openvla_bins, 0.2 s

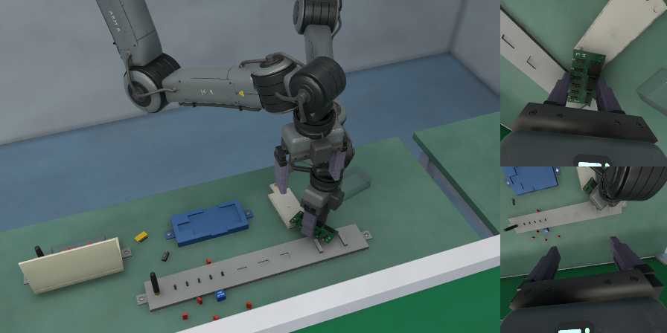R 107 21 957, 1 71 70, 95 -23 22, 94. L 148 132 1203, -10 78 62, 59 -46 67, 49. Base. Camera 969, -1 -71 -70

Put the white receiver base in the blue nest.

128 129 134 128 128 128 206 133 116 125 130 141 139 123 128 128 128
